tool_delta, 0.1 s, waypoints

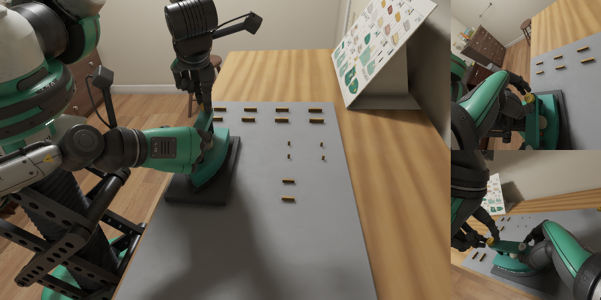R -86 322 469, 15 58 80, 98 -1 -18, 13, tips 15 27 124, 15 64 125, 7 45 63, -10 43 56, -22 42 51. L -69 298 573, 1 100 0, 25 0 -97, 27, tips 15 -25 125, 24 -67 126, 6 -68 125, -10 -40 66, -21 -39 60. Base. Camera 442, -5 60 80, 100 9 0

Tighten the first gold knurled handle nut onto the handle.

R500500500500500500487t501520494i503482494m500500500r500499501l500500500 L501501499500500500486t500494500i499505499m500504499r500500500l500500500 B501499500
